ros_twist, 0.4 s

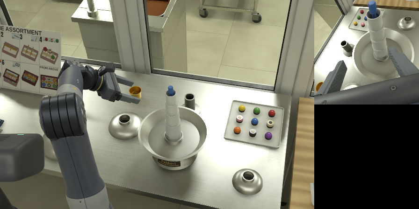R 394 -295 349, -18 -77 -62, -98 22 1, 78. Base. Camera -531 40 1298, 63 -29 -72, -48 -87 -7

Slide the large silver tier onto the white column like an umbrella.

twist: {linear: {x: 0.121, y: 0.150, z: -0.128}, angular: {x: -0.08, y: 0.01, z: 0.14}}
gripper: {position: 0.085}
cmd_vel: {linear: {x: 0.000, y: 0.000}, angular: {z: 0.000}}
